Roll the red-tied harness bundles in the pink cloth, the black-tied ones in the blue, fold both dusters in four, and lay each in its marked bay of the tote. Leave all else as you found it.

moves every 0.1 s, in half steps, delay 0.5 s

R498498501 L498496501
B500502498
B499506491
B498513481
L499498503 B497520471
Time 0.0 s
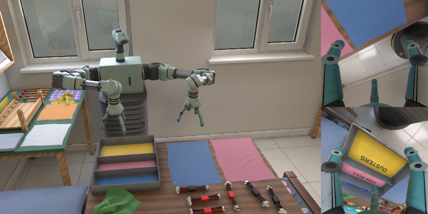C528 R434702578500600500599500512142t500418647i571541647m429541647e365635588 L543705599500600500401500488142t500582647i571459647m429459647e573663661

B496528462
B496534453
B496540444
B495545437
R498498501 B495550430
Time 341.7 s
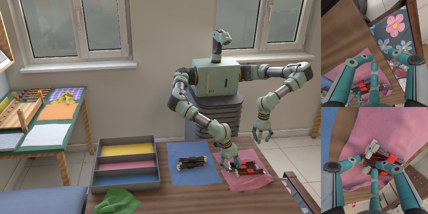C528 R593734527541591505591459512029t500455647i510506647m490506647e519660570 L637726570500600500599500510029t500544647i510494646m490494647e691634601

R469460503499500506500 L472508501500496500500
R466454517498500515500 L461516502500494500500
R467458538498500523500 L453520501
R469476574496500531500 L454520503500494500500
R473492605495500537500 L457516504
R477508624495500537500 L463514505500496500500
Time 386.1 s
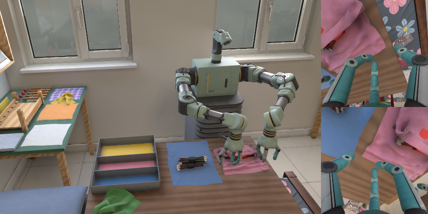C528 R587726524501600501599499513039t500441647i510506647m490506647e532664569 L629726529499600500599501512039t500559647i510494647m490494646e666644586

R499500503
hold
R501500502
hold
hold
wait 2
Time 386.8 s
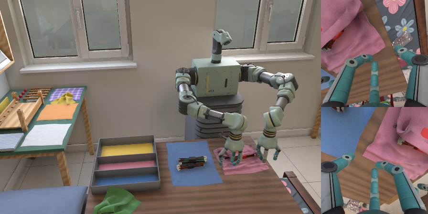C528 R587726524500600500599500513039t500441647i510506647m490506647e532664569 L629726529500600500599500512039t500559647i510494647m490494646e666644586

Rt500494501i507504499m493504499
Ri508504500
Rt500494500i509505501
Rt500493500i512507503m492505500
Rt500493500i512507503m491505501
Rt500494500i511507502m490505501
Rt500494500i511506501m490506501
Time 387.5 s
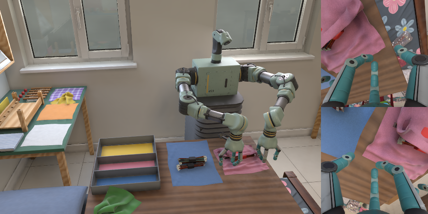C528 R587726524500600500599500513045t500438648i512507646m487507646e532665569 L629726529499600500599501512039t500559647i510494647m490494646e666644586

Rt500494500i510506500m490506501
Rt500493499i510506499m490506500
Rt500493498i510506499m490506500
Ri510506499
Ri511506498
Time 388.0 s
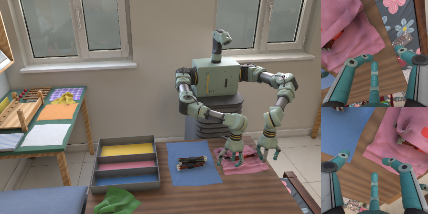C528 R587726524500600500599500513075t500427648i530517649m474515647e532665569 L629726529499600500599501512039t500559647i510494647m490494646e666644586

Ri511506498
Rt500499500
hold
hold
R498496504t500501500
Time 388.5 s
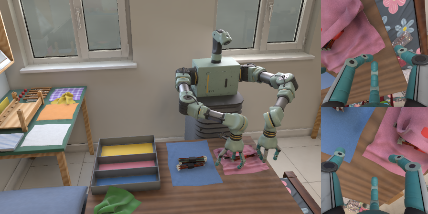C528 R587726524500600500599500513100t500418646i543525648m462522647e532664569 L629726529499600500599501512039t500559647i510494647m490494646e666644586

hold
Rt500501500
Rt500501501
hold
Rt500501500
hold
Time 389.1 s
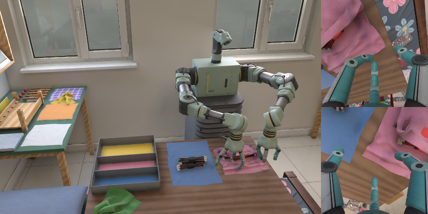C528 R587726524500600500599500513108t500418646i552530647m461523647e532664569 L629726529499600500599501512039t500559647i510494647m490494646e666644586

Lt500506501i507496499m494496499
Li508496500
Lt500506500i509495501m494496499
Lt500507500i512493503m492495501
Lt500507500i512493502m490495501
Lt500506500i511493502m490494501
Lt500506500i511494501m490494501
Lt500506499i511494500m490494500
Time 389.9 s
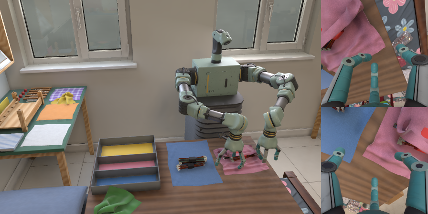C528 R587726524500600500599500513107t500419646i552530647m461523647e532664569 L629726529499600500599501512054t500566648i518490647m484491645e666644586

Lt500507499i511494500m489494500
Lt500507498i510494499m490494500
Lt500505499i511494499
Li510494498
Li510494498
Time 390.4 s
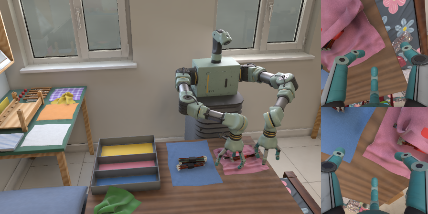C528 R587726524500600500599500513107t500419646i552530647m461523647e532664569 L629726529499600500599501512085t500577647i535480649m470482647e666644586

hold
R499498506 L500498507502500499500
R501496521506500501500 L500496522506500498500
R504496540513500501500 L496496543513500501500
R508494571524500504500 L494494573523500502500t500499500
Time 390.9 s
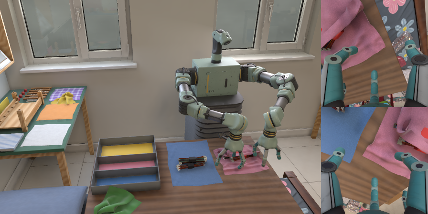C528 R587726524500600500599500513107t500419646i552530647m461523647e532664569 L629726529499600500599501512107t500583646i549472647m462478647e666644586

R512492597531500504500 L493492597531498504500
R514492615538500504500 L492492617538500504500
R515492623541500505500 L490492625541500505500
R516494625544500505500 L491492627544500505500
R516494621542500506500 L492492624542500506500
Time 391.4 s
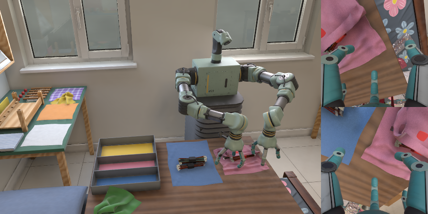C528 R588726531499600507599500513107t500419646i552530647m461523647e532664569 L629726536499600507599500512108t500582646i552470647m461478647e667643587

R512494604537500505500 L493494607537500505500
R511494583528500503500 L494494587528500503500
R506494553518500503500 L495496555520500501500
R502496529
hold
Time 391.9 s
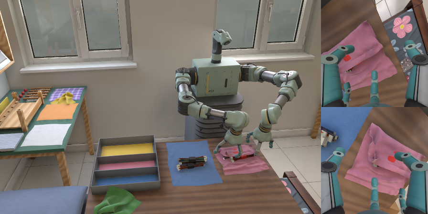C528 R590725552496595531599500512107t500419646i552530647m461523647e531665569 L627725557496595531599500513108t500581646i552470647m461478647e673642589

hold
hold
R499500503 L498500504
R499504503 L498504504
R501508502 L497508502
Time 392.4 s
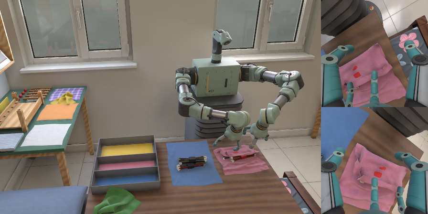C528 R591724563495590543599500512107t500419646i552530647m461523647e532667569 L626724569495590543599500513108t500581646i552470647m461478647e675643590

R501512502 L496512500
R503514501 L497514499
R502514499 L497514499
R502516499 L497514499
R499516498 L499514498
R499514498 L500514496
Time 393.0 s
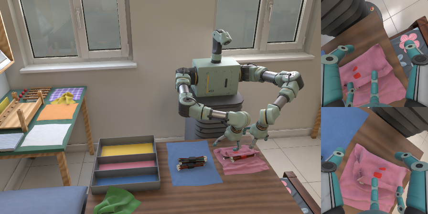C528 R592725563495590543599500512107t500419646i552530647m461523647e532668570 L626725569495590543599500513108t500581646i552470647m461478647e675644589

R500508496 L501510494
R500504493 L500504493
R501500490 L501500490
R500498486 L501498487
R501496483 L501498483
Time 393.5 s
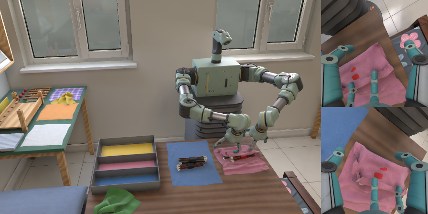C528 R592728563494590543599500512107t500419646i552530647m461523647e533670570 L626728568495590543599500513108t500581646i552470647m461478647e674646588

R503498482 L501498483
R503498482 L501498483
R501498483 L501498483
R501498483m498500499 L503498482
R501498483m498499499 L501498483
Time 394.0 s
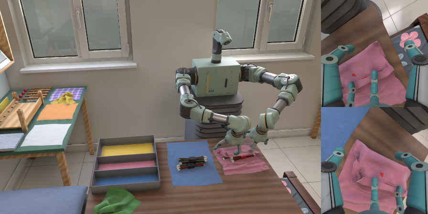C528 R592729560495590543599500512107t500419646i552530647m462523647e534670570 L626729565495590543599500513108t500581646i552470647m462477647e673647588

R502500485m497499499 L502498485
R502502485m498500500 L500502486
R501504487m499500501 L501504487
R500504488m499501502 L501506490
R499506491 L502504492
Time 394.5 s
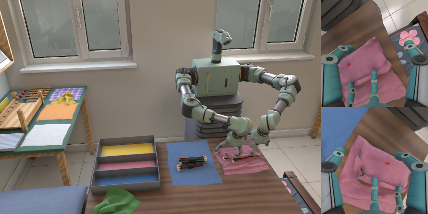C528 R593729556495590543599500512107t500419646i552530647m462523646e537669570 L627730562495590543599500513108t500581646i552470647m462477647e670648587

R498504497500500500500m495501502 L500502496
Rt500499500m491501502
Rm487502501
R498504504m483502500
Rm485502500
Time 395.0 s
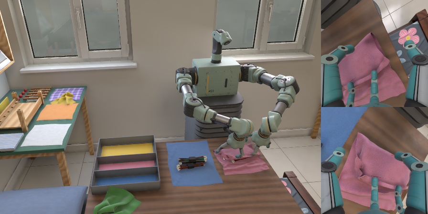C528 R593730553495590543599500512105t500419646i552530647m465522646e540668570 L627731559494590543599500513108t500581646i552470647m462477647e668649586

Rm501500499
Rm508499499
Rm510499500
Rt500501500
hold
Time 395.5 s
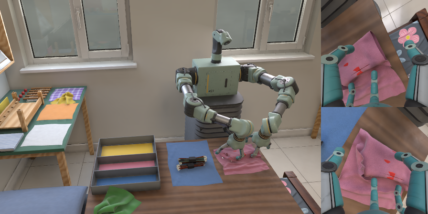C528 R593731553495590543599500512113t500418646i552530647m453523647e540669570 L627731558495590543599500513108t500581646i552470647m462477647e668649586

R499496503t500514500i494497500m505498500 L499494503t500486500i494503500m506504500
R499488503t500520500i490494500m511494500 L499488503t500479500i490506500m510506500
R498480501t500519500i490494500 L500480500t500480500i490506500m510506500
R500470500t500515500i490494500m511494500 L500470500t500485500i490506500m511506500
R498468497497500499500t500512500i490494500m511494500 L500468496497500499500t500488500i490506500m511506500
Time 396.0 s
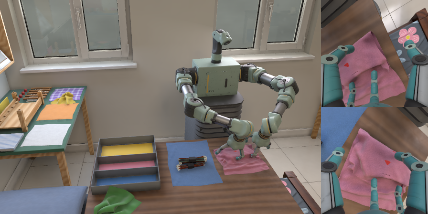C528 R593731553495590543599500512108t500419646i552530647m460523647e540669570 L627731558495590543599500513108t500581646i552470647m462477647e668649586

R499472491494500499500t500511500i490494500m510494500 L499472491493500500500t500489500i490506500m505503500
R495480477487500499500t500510500i489494500m505497500 L499480477487500499500t500490500i490506500m505503500
R488488448476500496500t500512500i489494500m503498500 L500488448475500497500t500488500i489506500
R483496421465500497500t500512500i489494500 L499496420466500496500t500488500i489506500
R481500403458500494500t500512500i490495500 L496500401458498494500t500488500i490506500
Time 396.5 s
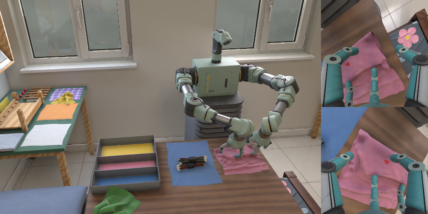C528 R593727552495590543599500512071t500445647i539522647m473515647e540667570 L627727558495590543599500513070t500555647i539478647m475485647e668647586

R484508401456500495500t500512500i495497500 L494508397456496495500t500488500i495503500
R491518408455500493500t500512500i496498500 L493518404456490495500t500487500i496502500
R498528423460500493500t500507500i498499499m502499499 L492528417459488495500t500498499i497502499m503502499
R503532441465500494500t500507497i488493495m511494495 L494532435465488497500t500493497i488507495m511507495
R503528460475500495500t500504500i500499500m500500499 L494528454473490498500t500497500i499501500m501501500
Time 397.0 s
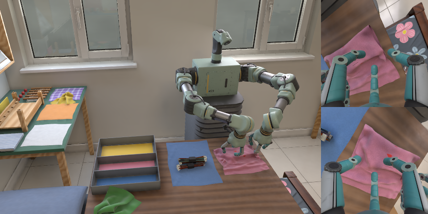C528 R592726541497596528599500513043t500462647i524514647m480512647e539664569 L627726547496596529599500513043t500537647i524486647m480488647e666645586

R500516478483500496500t500506498i493496497m507496497 L495518474483494499500t500490498i492505496m508505496
R500506493t500498501i505503502m495503502 Lt500486496i487507493m513507493
R500500500t500500501 Lt500501501i504498502m496498502
Lt500504502i509495504m490495504
Lt500507503
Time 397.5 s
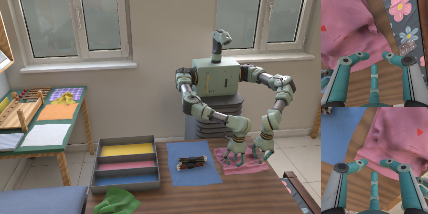C528 R591731525501600504599499513023t500476645i515509644m485508644e537666569 L626731530499600504598501519023t500525645i514492644m486492644e663649585

Rt500493500i495497501m505497501 Lm494496502
Rt500485501i494496501m506496501
Rt500484501i494496501m507496501
Rt500484500i494496500m506497500
Rt500487499m504498499
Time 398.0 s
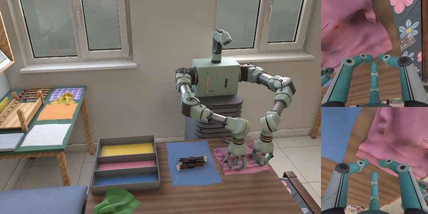C528 R591732524502600500599498513029t500476647i519511646m481511646e536668569 L626732528499600500598501520024t500522646i516491646m484491646e663649584

hold
hold
hold
hold
hold
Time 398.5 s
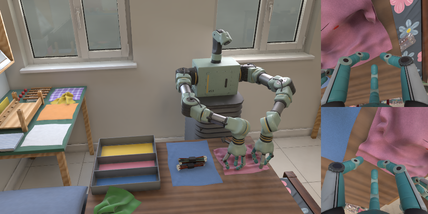C528 R591732524502600500599498513031t500455647i512506647m489507647e536668569 L626732528499600500598501520030t500523646i520489646m481489647e663649584

Lt500515501i493503501m506504501
Lt500516501
Lt500516500i493504500m507504500
Lt500515499i494504499m506504499
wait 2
Lt500502500
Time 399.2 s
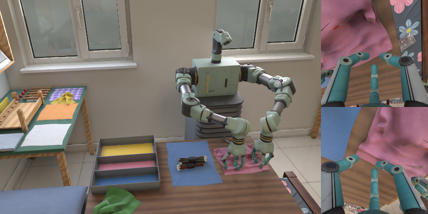C528 R591732524502600500599498513032t500451646i510506647m490506646e536668569 L626732528499600500598501520031t500530647i517490647m482490647e663649584

hold
hold
R499502503 L500502504
R499510503 L500508504
R500518504 L499518506
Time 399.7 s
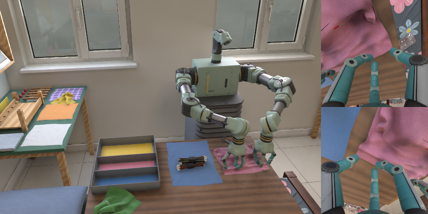C528 R591732524502600500599498513032t500451646i510506647m490506646e536668569 L626732528499600500598501520032t500549646i510494647m490494647e663649584

R500524504 L497524507
R500524504 L497526507e488516496
R500524504 L499524506e490520495
R500520504 L499520506e491516497
R499518503 L500518504
R499512503 L499514503
R499508503
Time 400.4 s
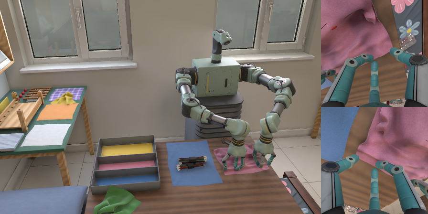C528 R592736524502600500599498513032t500451646i510506647m490506646e536670570 L626736529499600500598501520032t500549647i510494646m490494647e663651584

R499504503 L499504503
hold
hold
Lt500489500
Lt500489503
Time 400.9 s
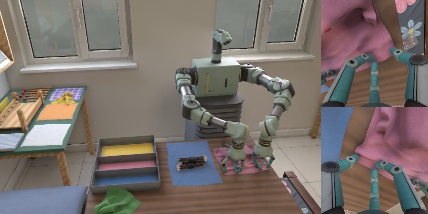C528 R592739524502600500599498513032t500451646i510505647m490506646e537672570 L626739529499600500598501520032t500549646i510494646m490495646e662653584

hold
Lt500489502
Lt500485500
Lt500484499
Lt500484499
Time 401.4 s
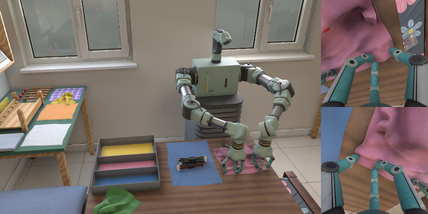C528 R592739524502600500599498513032t500451646i510505647m490506646e537672570 L626739529499600500598501520028t500543647i510494646m490495647e662653584

Lt500484498
Lt500485497
Lt500484496
Lt500486496
hold
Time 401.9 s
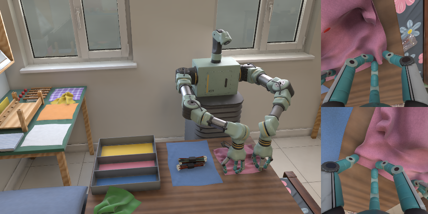C528 R592739524502600500599498513032t500451646i510505647m490506646e537672570 L626739529500600500598500520015t500523648i510494646m490495647e662653584

hold
hold
Ri500501500
Rt500516501
Rt500508504
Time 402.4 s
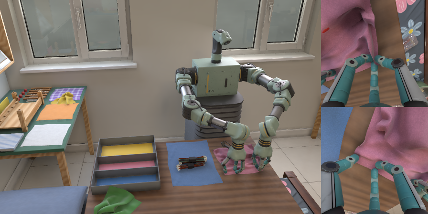C528 R592739524502600500599498513032t500451646i510505647m490506646e537672570 L626739529499600500598501520004t500508646i509494646m491493646e662653584

Rt500510503
Rt500513501 L499502503
Rt500516499
Rt500517499
Rt500516498
Rt500516497
Rt500516496
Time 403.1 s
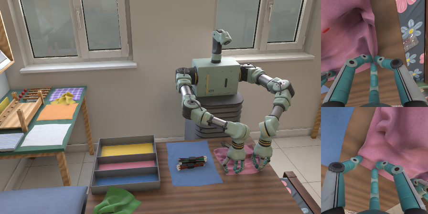C528 R592739524501600500599499513026t500460650i510506647m490506646e537672570 L626739529499600499598502520004t500507646i509493646m491493646e662653584

Rt500516496
Rt500511496
hold
Rt500507497
hold
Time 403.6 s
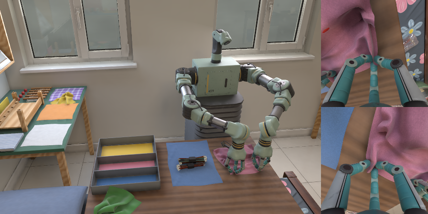C528 R592739524501600500599499513009t500485647i510506647m490506646e537672570 L626739529499600500598502520004t500507646i509493646m491493646e662653584

hold
hold
hold
hold
hold
hold
Li491506495m508507495
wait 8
Ri492492495m509492495
hold
hold
Ri493493495
hold
hold
hold
hold
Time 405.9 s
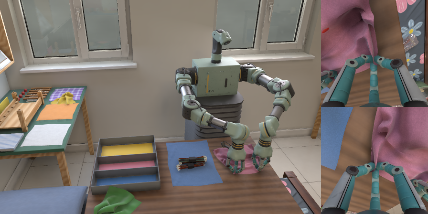C528 R592739524502600500599498513004t500493646i508507646m492508646e537672570 L626739529499600500598501520002t500507646i508494646m492493646e662653584

hold
R498494504 L499496503
R498488504 L499488506
R499478506501502502500 L499478506500502500500
R500466507 L497466507499504498500
R500460507499500503500 L497460507501506497500
R500458507 L498458508501506497500
R500464507 L498464508
R499472506 L499472506
R500480504 L499482503500502500500
L499490503
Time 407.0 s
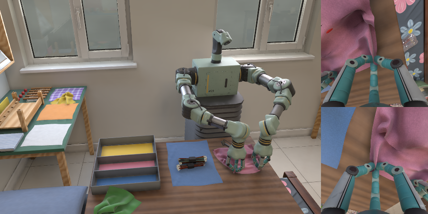C528 R592736525501600500599499512003t500493646i508507646m492508646e537670570 L625736529499600500598501519002t500507646i508494646m492493646e663650584

hold
hold
hold
hold
hold
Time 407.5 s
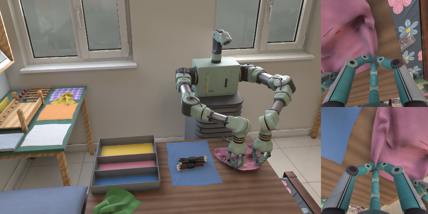C528 R592731525501600500599499513003t500493646i508507646m492508646e536666569 L625731530500600500599500516002t500507646i508494646m492493646e663647585

R498490508e504508500 L500490507
R497482514498500501500e497504499 L499480513497502499500
R495470522497500499500e481496500 L499468520497504499500
R495464529496500500500 L497462528494506499500
R495458537494500499500 L496460534494506499500
R495458544493500500500 L494460539494506499500
R492462548492500498500 L495462544493504500500
R493466552490500499500 L494464549490502499500
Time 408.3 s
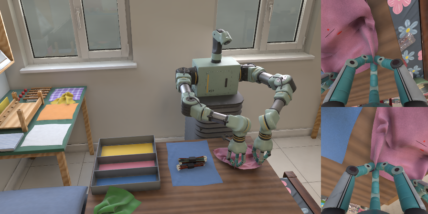C528 R592728527500600499599500513003t500493646i508507646m492508646e535667569 L625729531500600499599500515002t500507646i508494646m492493646e664645585

R492470555489500498500 L494470554489500498500
R493474556487500499500 L493474556487500499500
R492482558487500499500 L493484559487500499500
R492492558487500499500 L493492559487500499500
R493502559487500499500 L493500559487500499500
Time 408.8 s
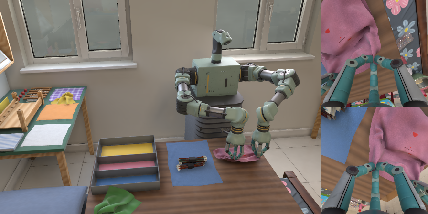C528 R591722534501600495599500513003t500493646i508507646m492508646e527663569 L624722538500600495599500512002t500507646i508494646m492493646e669637589

R493508559486500497500 L494508561487500499500
R493514559486500497500 L493514559485500498500
R495518558486500497500 L493518559485500498500e518514503
R494524554486500500500 L492524555485500498500e519530497
R495530551486500500500 L493530552486500500500e522548493
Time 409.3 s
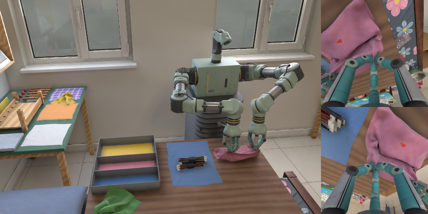C528 R589719544502599486599500513003t500492646i508507646m492508646e520662570 L623719548502599486599500512002t500507646i508494646m492493646e674631593

R494534546486500500500 L494534546486500500500e518552491
R494536546487500499500 L494536546487500499500e517560489
R494534546487500499500 L494534546486500497500e519572488
R494530549487500499500 L494528546486500497500e517582489
R495520544489500498500 L495522544487500499500e519578493
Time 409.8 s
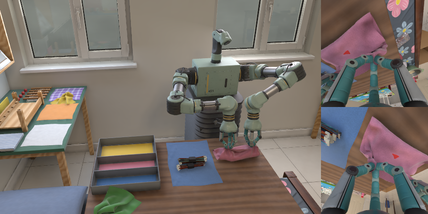C528 R588724555503597475599500513003t500492646i507507646m492508646e516666571 L621724559503597475599500513002t500507646i508494646m492493646e678633594

R496514538492500498500 L495512537490500499500e511564495
L497506525e511542498
R497502514
hold
hold
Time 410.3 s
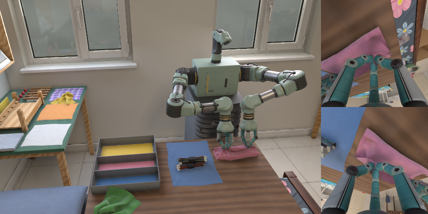C528 R587730563504594467599500513003t500492646i507507646m492508646e516670571 L620730567504594467599500512002t500507646i508494646m492493646e682646592

R499498503
hold
hold
hold
hold
